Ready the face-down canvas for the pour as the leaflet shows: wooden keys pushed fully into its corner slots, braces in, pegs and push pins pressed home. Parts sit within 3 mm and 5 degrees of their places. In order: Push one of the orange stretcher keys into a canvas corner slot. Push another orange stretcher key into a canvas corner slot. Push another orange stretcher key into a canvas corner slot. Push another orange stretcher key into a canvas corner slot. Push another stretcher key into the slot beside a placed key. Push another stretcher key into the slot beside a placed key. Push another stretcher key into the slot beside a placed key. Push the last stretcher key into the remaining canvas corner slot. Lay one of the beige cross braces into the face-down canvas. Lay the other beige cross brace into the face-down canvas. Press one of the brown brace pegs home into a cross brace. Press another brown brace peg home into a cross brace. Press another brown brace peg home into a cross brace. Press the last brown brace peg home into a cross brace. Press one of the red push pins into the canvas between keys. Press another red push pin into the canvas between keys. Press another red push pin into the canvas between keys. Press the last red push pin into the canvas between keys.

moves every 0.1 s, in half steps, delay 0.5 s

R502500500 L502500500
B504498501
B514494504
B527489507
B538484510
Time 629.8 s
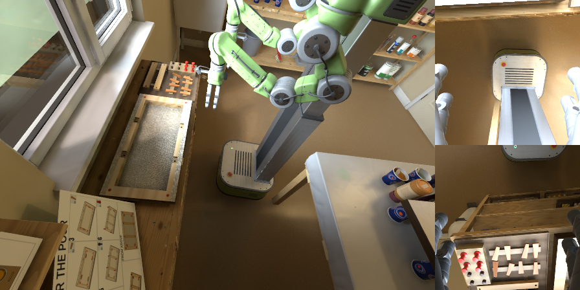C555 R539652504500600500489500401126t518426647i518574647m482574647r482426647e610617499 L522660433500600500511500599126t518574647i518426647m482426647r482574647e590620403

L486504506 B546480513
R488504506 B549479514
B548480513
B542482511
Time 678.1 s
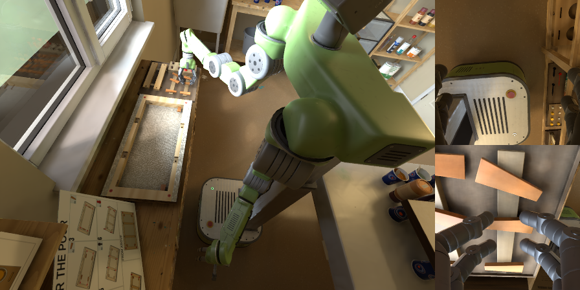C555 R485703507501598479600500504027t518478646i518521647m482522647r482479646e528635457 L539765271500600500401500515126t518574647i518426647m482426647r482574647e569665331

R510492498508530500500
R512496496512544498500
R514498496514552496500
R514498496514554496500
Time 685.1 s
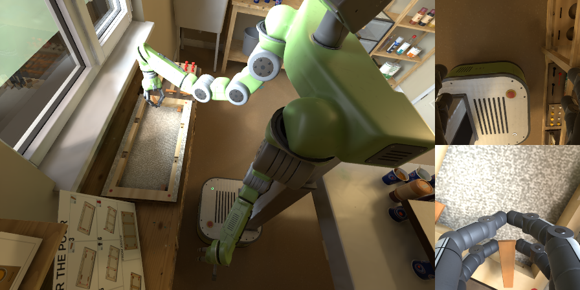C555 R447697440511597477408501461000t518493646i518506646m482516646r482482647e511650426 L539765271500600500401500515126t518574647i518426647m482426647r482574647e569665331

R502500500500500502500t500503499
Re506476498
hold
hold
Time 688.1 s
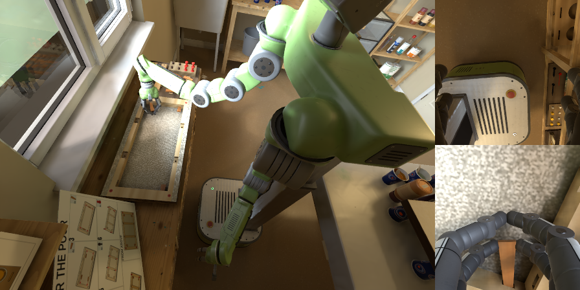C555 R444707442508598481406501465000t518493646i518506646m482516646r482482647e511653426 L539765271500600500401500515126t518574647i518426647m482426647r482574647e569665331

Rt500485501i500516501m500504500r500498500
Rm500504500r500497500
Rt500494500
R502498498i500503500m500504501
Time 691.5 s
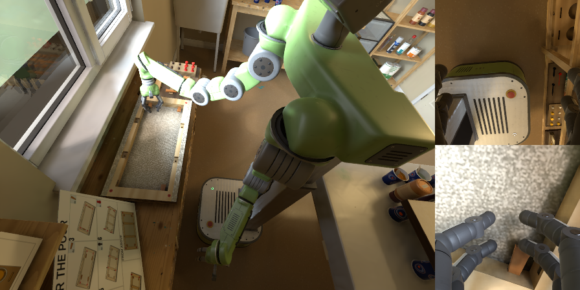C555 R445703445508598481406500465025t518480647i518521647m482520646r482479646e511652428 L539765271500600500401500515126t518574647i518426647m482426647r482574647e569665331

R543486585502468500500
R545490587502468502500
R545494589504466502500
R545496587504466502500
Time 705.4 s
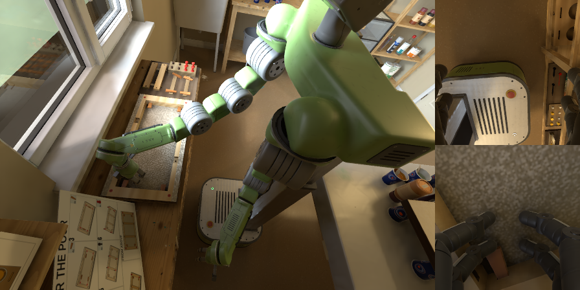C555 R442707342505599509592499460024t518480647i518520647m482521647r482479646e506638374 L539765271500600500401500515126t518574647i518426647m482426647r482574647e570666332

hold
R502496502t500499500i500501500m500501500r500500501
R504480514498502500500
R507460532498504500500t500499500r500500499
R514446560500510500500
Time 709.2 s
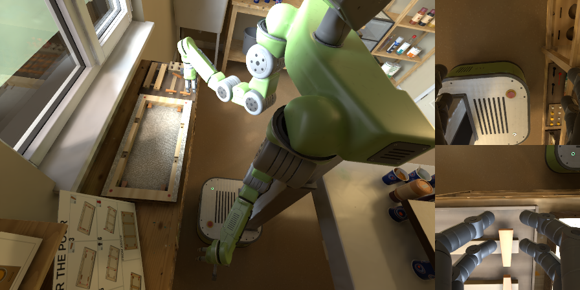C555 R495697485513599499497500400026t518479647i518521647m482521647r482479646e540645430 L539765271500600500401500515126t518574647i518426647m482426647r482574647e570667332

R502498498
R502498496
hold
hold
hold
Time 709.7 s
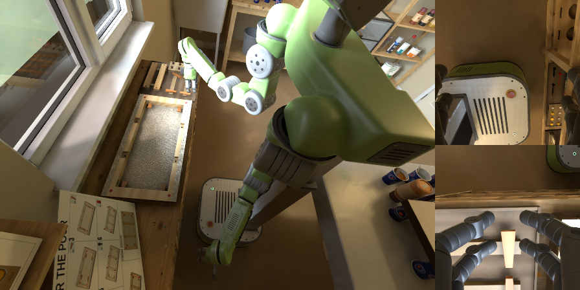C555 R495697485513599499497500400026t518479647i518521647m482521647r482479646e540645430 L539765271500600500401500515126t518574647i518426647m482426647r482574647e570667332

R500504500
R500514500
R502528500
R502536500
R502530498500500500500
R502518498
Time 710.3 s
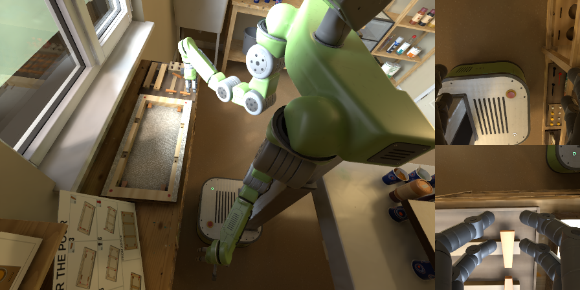C555 R495697485513599499497500400026t518479647i518521647m482521647r482479646e540645430 L539765271500600500401500515126t518574647i518426647m482426647r482574647e570667332

R500508498
hold
hold
Rt500504500i500497500m500497500r500502500
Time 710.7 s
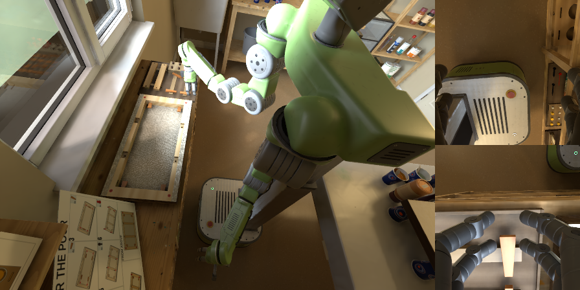C555 R495704485514599499497500400026t518479647i518521647m482521647r482479646e540649430 L539765271500600500401500515126t518574647i518426647m482426647r482574647e570667332

Rt500506500i500495500m500495500r500504500
Rt500506500i500495500m500495500r500504500
Rt500506500i500495500m500495500r500504500
Rt500506500i500495500m500495500r500505500
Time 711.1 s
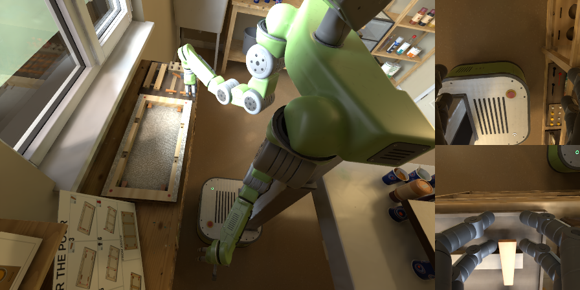C555 R495706485514599499497500400026t518479647i518521647m482521647r482479646e540649430 L539765271500600500401500515126t518574647i518426647m482426647r482574647e570667332

Rt500506500i500495500m500500499r500499500
Rt500506500i500495500m500500499r500499500
Rt500506500i500495500
Ri500495500
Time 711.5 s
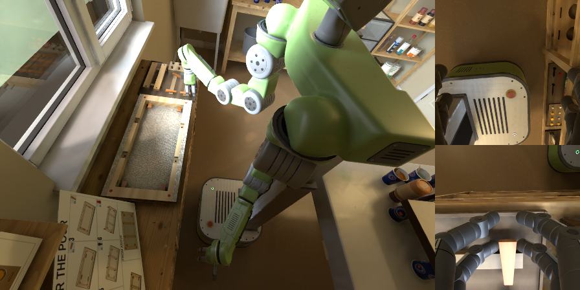C555 R495706485514599499497500400013t518487647i518516647m482517647r482482647e540649430 L539765271500600500401500515126t518574647i518426647m482426647r482574647e570667332

Ri500495500
Rt500502499i500498499m500499500r500503499
Rt500506497i500493496m500493498r500508497
Rt500505497
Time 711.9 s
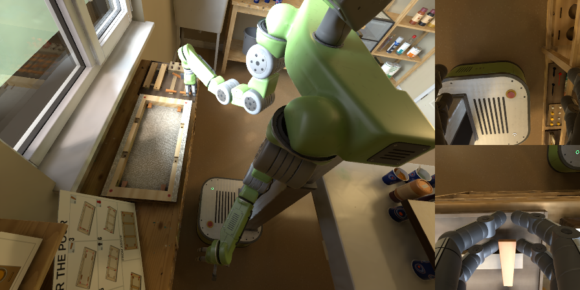C555 R495706485514599499497500400001t518494647i518510647m482517646r482481647e540649430 L539765271500600500401500515126t518574647i518426647m482426647r482574647e570667332

Rt500504499i500495498m500495499r500505499
Rt500503499
R502496498
R498488490
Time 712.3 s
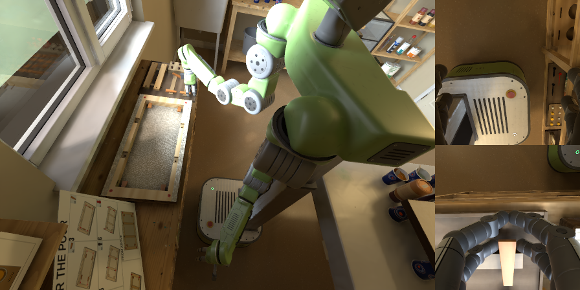C555 R495706485514599499497500400000t518496647i518508647m482517646r482483646e540649430 L539765271500600500401500515126t518574647i518426647m482426647r482574647e570667332

R489476478500498500500i500496498
R473456453500496500500
R458444427500496500500t500502498r500505498
R451458409500494500500
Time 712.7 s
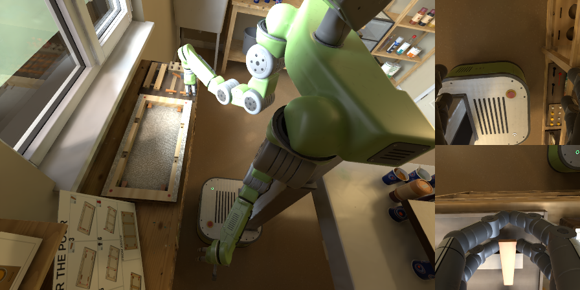C555 R495705485514599499497500400000t518496647i518508647m482517647r482483647e540649430 L539765271500600500401500515126t518574647i518426647m482426647r482574647e570667332

R449480405500494500500
R451494403498494500500
R453498403498494500500
R455502403498494500500
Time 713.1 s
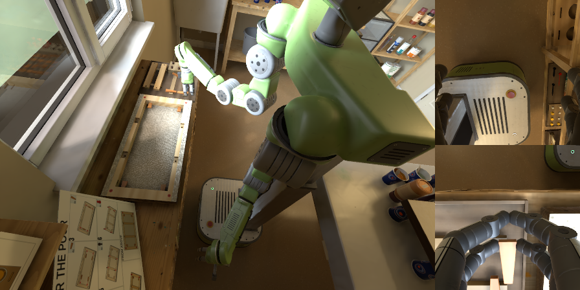C555 R488696473513599500500501400000t518496646i518509646m482517647r482483646e539646426 L539765271500600500401500515126t518574647i518426647m482426647r482574647e570667332

R457502401498494500500
R459500401498494500500
R461500401498494500500e483498474
R465502401498494502500e485492474
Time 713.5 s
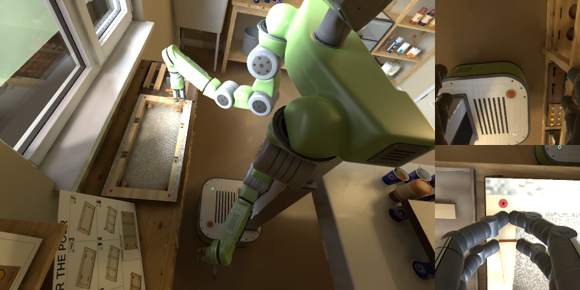C555 R477695452514599502504501400000t518495646i518508646m482517647r482483646e537646419 L539765271500600500401500515126t518574647i518426647m482426647r482574647e570667332

R467502399498494502500e483494474
R467500399498494502500e477500473
R469500399498494502500e475500473
R473500399498494500500
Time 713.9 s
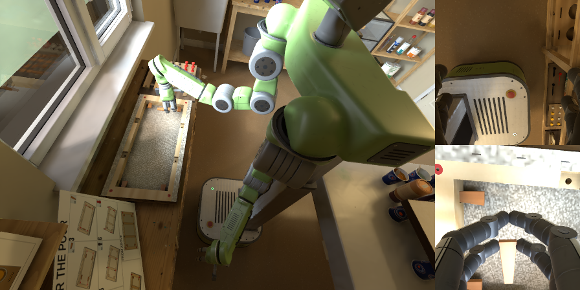C555 R468695430514599502509501400000t518495646i518508646m482517647r482483646e534646414 L539765271500600500401500515126t518574647i518426647m482426647r482574647e570667332

R475500399498494500500
R477500397498494502500
R479500397498494502500
R481500397498494502500
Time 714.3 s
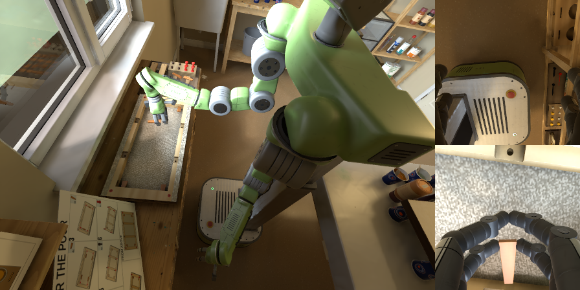C555 R461696408514599502514501401000t518495646i518508646m482517647r482483646e529645407 L539765271500600500401500515126t518574647i518426647m482426647r482574647e570667332

R481502395498494502500
R485502394498494502500
R487500394498494502500
R489500394498494502500
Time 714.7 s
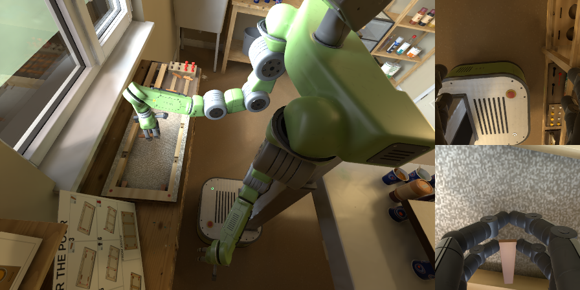C555 R456696388514599503518500402000t518495646i518508646m482517647r482483646e522645399 L539765271500600500401500515126t518574647i518426647m482426647r482574647e570667332

R491502396498494500500
R493514404
R494528418498496502500
R496532448
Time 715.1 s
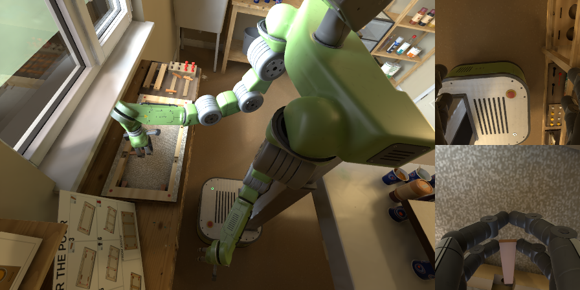C555 R452697362513599504523501403000t518495646i518508646m482517647r482483646e515644389 L539765271500600500401500515126t518574647i518426647m482426647r482574647e570667332

R499530478
R500518498t500502499i500497499
hold
hold
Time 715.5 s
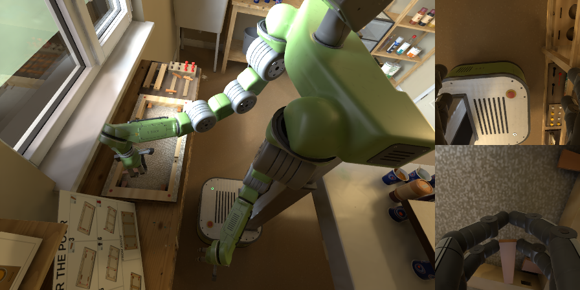C555 R450701342514599505527501404000t518495646i518508646m482517647r482483646e509641378 L539765271500600500401500515126t518574647i518426647m482426647r482574647e570667332

hold
R502500500
hold
R498498502498498502500
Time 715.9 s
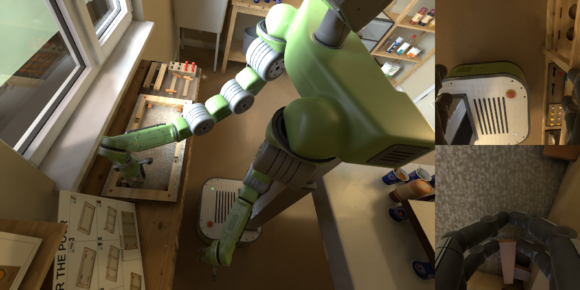C555 R450704340513599504527500404000t518495646i518508646m482517647r482483646e509641376 L539765271500600500401500515126t518574647i518426647m482426647r482574647e570667332

R492498500496498506500
R490500500
R490500500500500504500
R490498498500500502500
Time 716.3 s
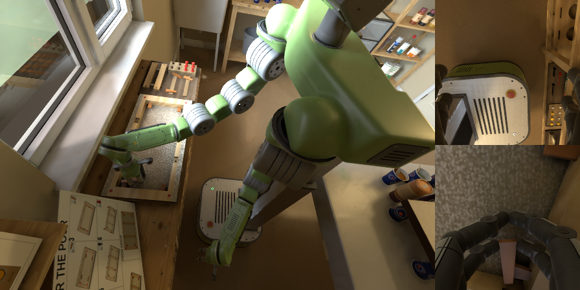C555 R450705340513599504527500404000t518495646i518508646m482517647r482483646e509641376 L539765271500600500401500515126t518574647i518426647m482426647r482574647e570667332

R490498498
R492498500
hold
hold
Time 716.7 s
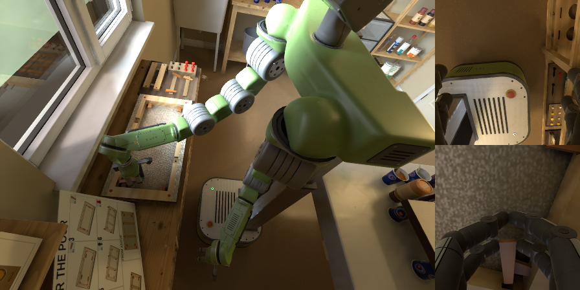C555 R447705340510600502528500404000t518495646i518508646m482517647r482483646e508642376 L539765271500600500401500515126t518574647i518426647m482426647r482574647e570667332

hold
hold
Rt500503499
hold
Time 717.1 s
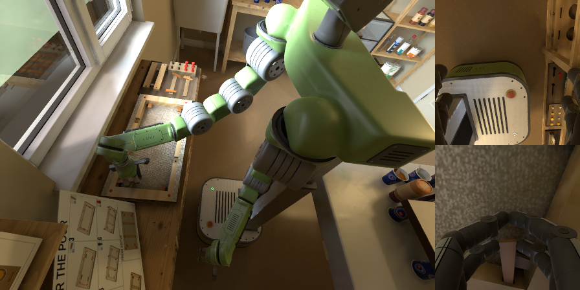C555 R445705339510599502528499404000t518495646i518508646m482517647r482483646e507640376 L539765271500600500401500515126t518574647i518426647m482426647r482574647e570667332

R502498504
hold
Ri500496498
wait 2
R494498498
R488498496
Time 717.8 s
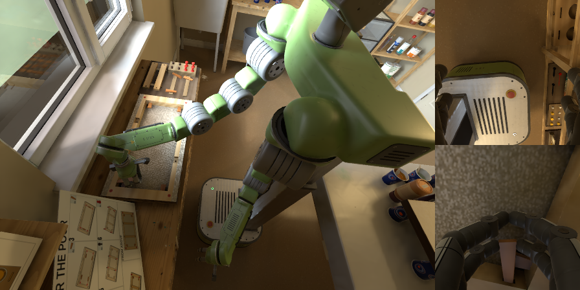C555 R446705340510599502527499404000t518496646i518508646m482517647r482483646e507640376 L539765271500600500401500515126t518574647i518426647m482426647r482574647e570667332

R490500500t500502499
Ri500497499
Rt500497499i500501499m500497498r500502499
Rt500489500i500508500m500501499r500499500
Rt500484501i500512501m500503500r500497500
Rt500487501i500511501m500504500r500497500
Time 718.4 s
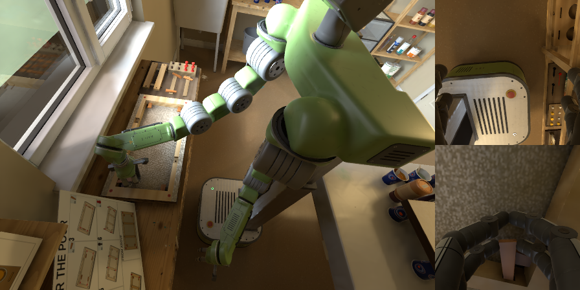C555 R443705339510599502527500404000t518496646i518508646m482517647r482483646e505638375 L539765271500600500401500515126t518574647i518426647m482426647r482574647e570667332

hold
hold
R502498502t500501500
R504498502t500501500m500501501
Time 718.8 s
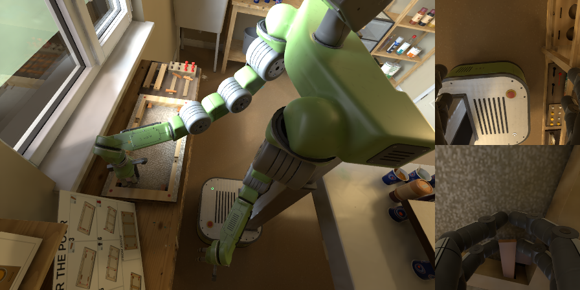C555 R443705339510599502527500404008t518489646i518512646m482518646r482482646e505638375 L539765271500600500401500515126t518574647i518426647m482426647r482574647e570667332

R516496506
R526496511
R525500519
R515502526
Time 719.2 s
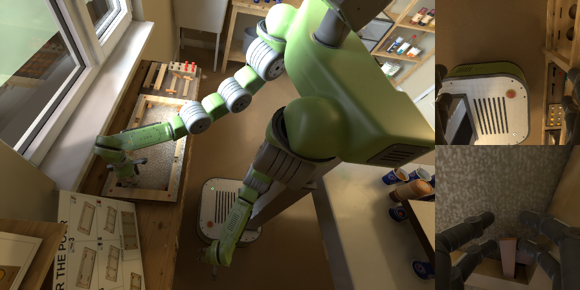C555 R443705339510599502527499404026t518479647i518521646m482520646r482480646e505639375 L539765271500600500401500515126t518574647i518426647m482426647r482574647e570667332

R505504528
R497504524
R488500510
R488498498
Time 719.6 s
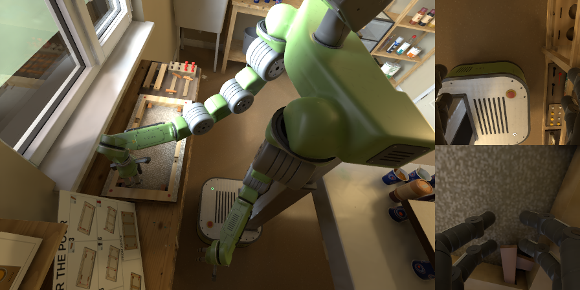C555 R448704342509600502528499404025t518480647i518521646m482521647r482480646e509642377 L539765271500600500401500515126t518574647i518426647m482426647r482574647e570667332

R490494490
R496496488
R494494488
R492494488
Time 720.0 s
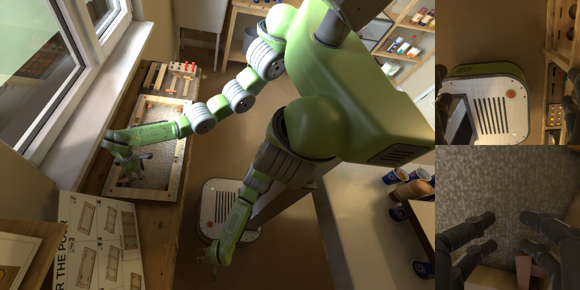C555 R446705346510599502528499404025t518480647i518521646m482521647r482480646e509643380 L539765271500600500401500515126t518574647i518426647m482426647r482574647e570667332

R492496490
R490496492
R492498496
R494498498
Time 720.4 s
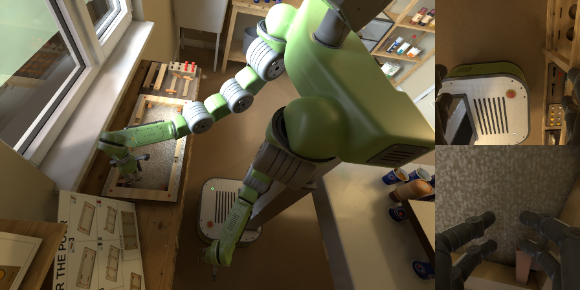C555 R444704343510599502527500404025t518480647i518521646m482521647r482480646e507641378 L539765271500600500401500515126t518574647i518426647m482426647r482574647e570667332

hold
Rm500499499
hold
hold
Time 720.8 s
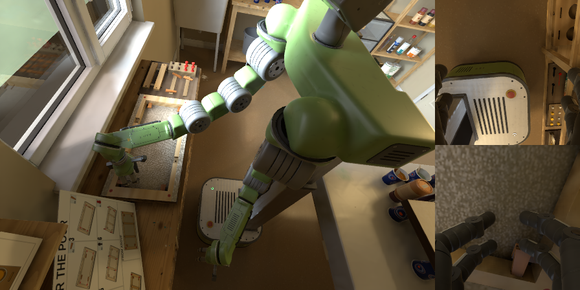C555 R442704341510599502528500404025t518480647i518521646m482521647r482480646e504638376 L539765271500600500401500515126t518574647i518426647m482426647r482574647e570667332

R506478514500498502500t500499500m500500499r500499500
R515458530
R522464559498494502500m500501500
R527478587498488502500m500501501
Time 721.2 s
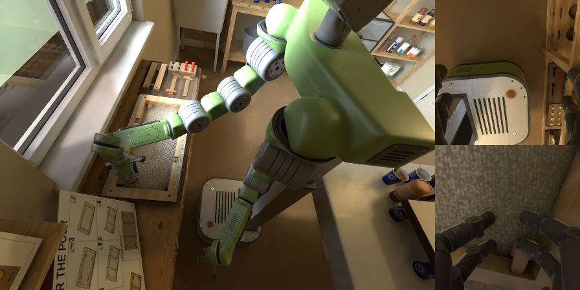C555 R442704341510599502528499404025t518480647i518521646m482521646r482480646e504638376 L539765271500600500401500515126t518574647i518426647m482426647r482574647e570667332

R529488601500486504500
R529494607500486504500
R529496609498486502500
R529496607498486502500
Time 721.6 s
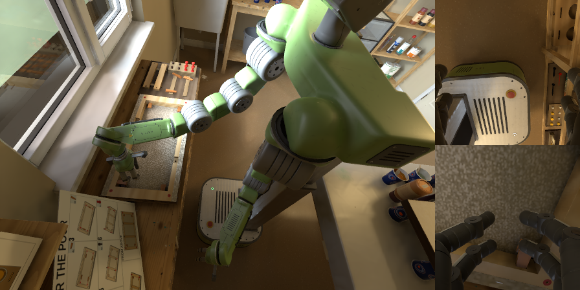C555 R444698348508600502530499405026t518479647i518521646m482521646r482479646e508641381 L539765271500600500401500515126t518574647i518426647m482426647r482574647e570667332

R529496609500486504500
R529496609500486504500
R531496609500486502500
R531496609500484502500
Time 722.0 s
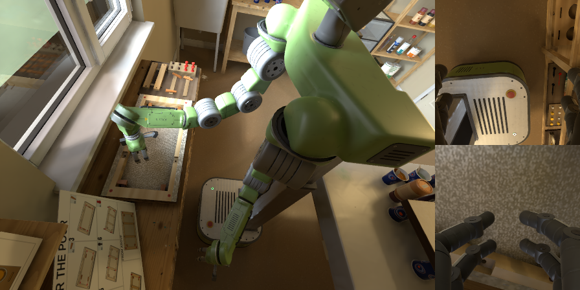C555 R450696370504600500540499408026t518479647i518521646m482522647r482479646e519648393 L539765271500600500401500515126t518574647i518426647m482426647r482574647e570667332

R529496607498484504500
R529496609498486504500
R529494609500486504500
R529494607500486504500
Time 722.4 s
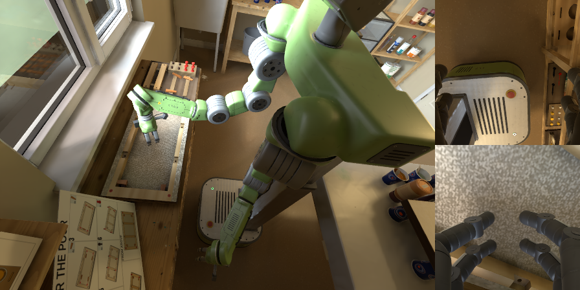C555 R456695394500600499550499413026t518479647i518521646m482522647r482479646e530651403 L539765271500600500401500515126t518574647i518426647m482426647r482574647e570667332

R529496607498486502500
R529496607498486502500
R529494607498486504500
R529494607498486504500e503482530 Le500502500
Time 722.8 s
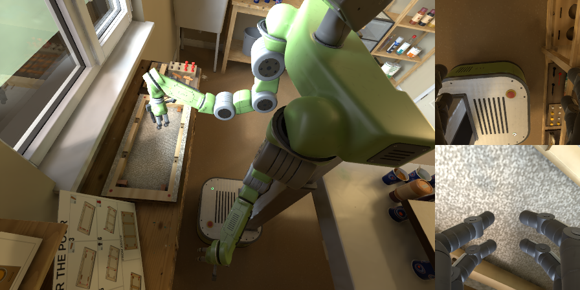C555 R462694420497600497560499420026t518479647i518521646m482522647r482479646e537651410 L539765271500600500401500515126t518574647i518426647m482426647r482574647e570667332

R529494607498486504500e501488518 Le498494498
R529494605498486502500e491484538 Le498496496
R527494605498486502500e487480544 Le500502500
R527496605498486504500e487482548
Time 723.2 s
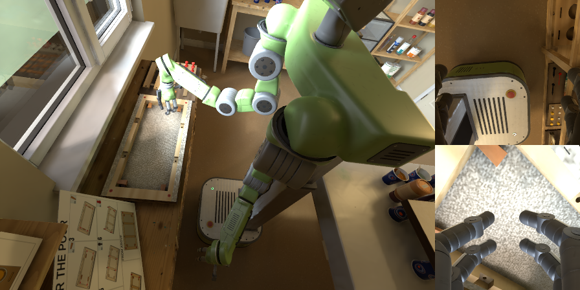C555 R468693441495600494568499426026t518479647i518521646m482522647r482479646e540650416 L539765271500600500401500515126t518574647i518426647m482426647r482574647e570667332

R527494607498486504500e486480554
R529494605498486504500e484476561
R529492605498488502500
R529492605498488502500
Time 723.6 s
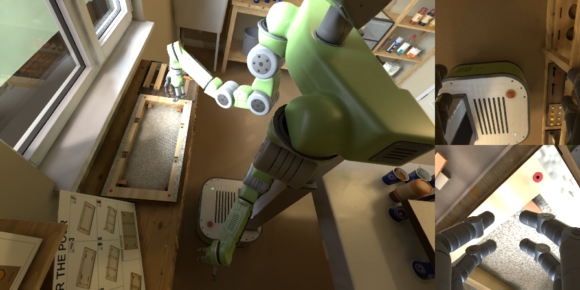C555 R473692464493599490575499434026t518479647i518521646m482522647r482479646e538646425 L539765271500600500401500515126t518574647i518426647m482426647r482574647e570667332

R527494605498486504500
R527494603498486504500
R527492601498486504500
R525492591500488502500
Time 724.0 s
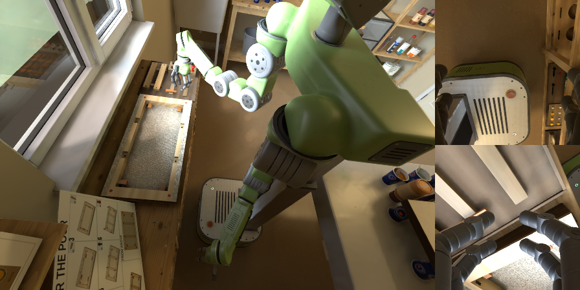C555 R479691488492599486582499443026t518479647i518521646m482522647r482479646e534640439 L539765271500600500401500515126t518574647i518426647m482426647r482574647e570666332

R516494564500492502500
R509496534
R504496512
hold
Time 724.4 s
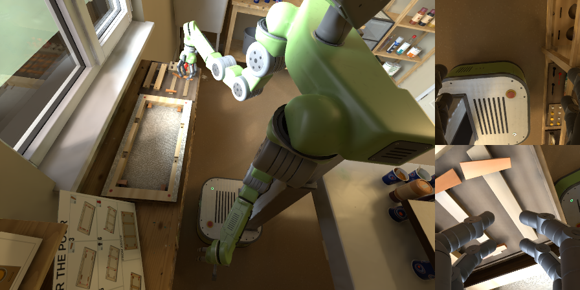C555 R486690514491598481588499453026t518479647i518521646m482522647r482479646e531631457 L539765271500600500401500515126t518574647i518426647m482426647r482574647e570666332

R500498498502500500500
hold
hold
R502498498
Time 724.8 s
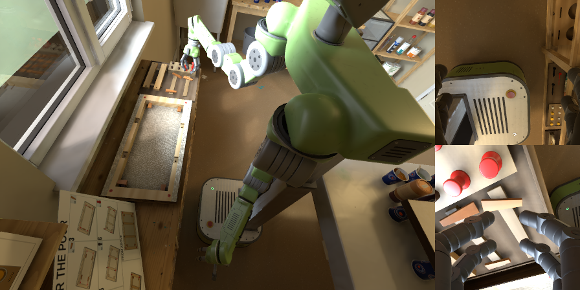C555 R488690521491598480589499455026t518479647i518521646m482522647r482479646e530626465 L539765271500600500401500515126t518574647i518426647m482426647r482574647e570666332

hold
R502500496
R502508494
R502522494500498500500
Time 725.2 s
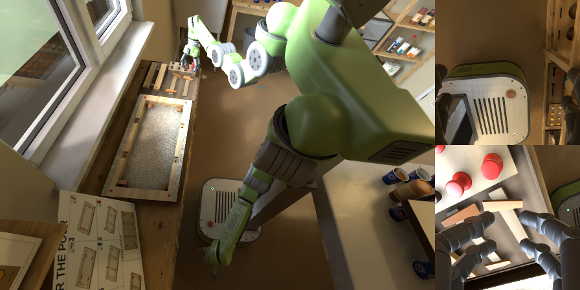C555 R488690521491598481589500455026t518479647i518521646m482522647r482479646e530626465 L539765271500600500401500515126t518574647i518426647m482426647r482574647e570666332

R502540496
R500546498502500502500
R502546498
R502532498
R502516498
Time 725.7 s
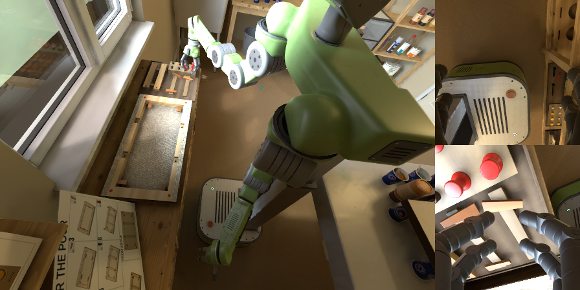C555 R488693520491598481590499456026t518479647i518521646m482522647r482479646e530627465 L539765271500600500401500515126t518574647i518426647m482426647r482574647e570666332

R502502494
R502498484
R501496478
R501498476
